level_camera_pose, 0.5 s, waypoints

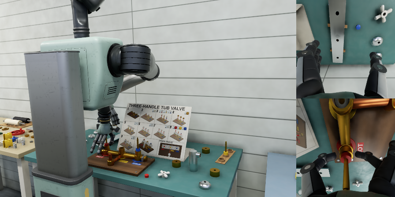R -250 491 1302, 0 100 1, -45 0 -89, 44, tips 0 -31 129, 23 102 129, 0 30 131, -23 102 129. L -286 412 1570, 0 100 1, -85 0 53, 126, tips 0 76 145, 23 -73 146, 0 -74 147, -23 -75 147. Base. Camera 545, -1 17 99, 100 4 0
R437623576500600501455500411044t500500500i500500500m500500500r500500500 L429603643500600501415500553126t500500500i500500500m500500500r500500500 B500500500

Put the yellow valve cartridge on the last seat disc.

R443599574500600501451500413038t500503500i500500501m500498500r500501500 L429603642500600501415500553126t500499501m500500501
